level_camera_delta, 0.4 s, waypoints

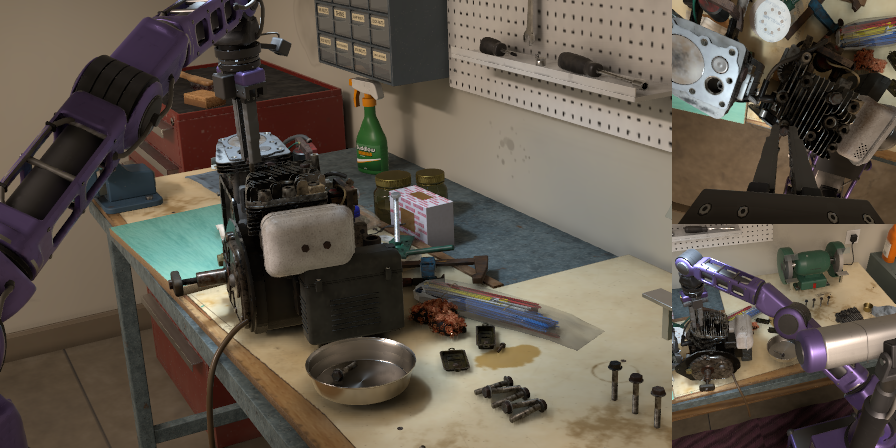R -161 399 1530, 2 100 7, 58 4 -81, 12. Camera 663, -2 32 95, 100 7 0

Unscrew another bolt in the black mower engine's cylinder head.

R500501500501533502515
